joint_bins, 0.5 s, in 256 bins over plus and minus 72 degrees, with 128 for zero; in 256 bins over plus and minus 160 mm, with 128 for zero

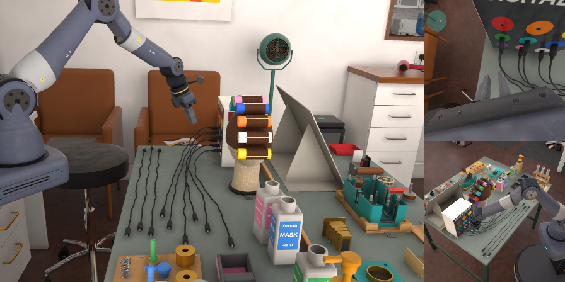R joints 9 54 67 -9 37 19, 685 -119 134, 36 -15 -92, -37 -93 0, 19. Torso joints 524. Base. Camera -439 -1042 545, 76 56 -32, 60 -80 4

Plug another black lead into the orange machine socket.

126 122 151 153 109 76 44 128 128 128 128
